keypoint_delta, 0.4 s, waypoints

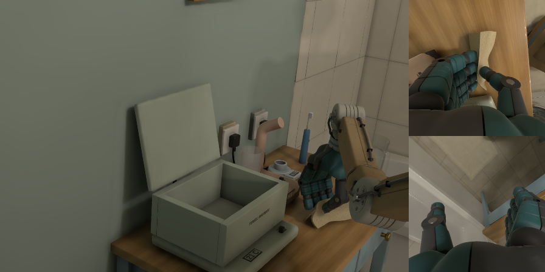R 845 609 1367, 0 100 -1, -99 0 -16, 156, tips 0 -96 181, 43 93 184, 14 93 184, -14 93 184, -43 93 184. L 390 677 1316, -6 99 12, 54 13 -83, 4, tips 0 20 181, 43 -10 184, 14 -10 184, -14 -10 184, -43 -10 184. Camera 1500, 3 36 93, 100 -7 0

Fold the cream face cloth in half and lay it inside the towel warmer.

R500500500500500500500500500 L494447468500491555505485546t500487496i500506498m500506498r500506498l500505498
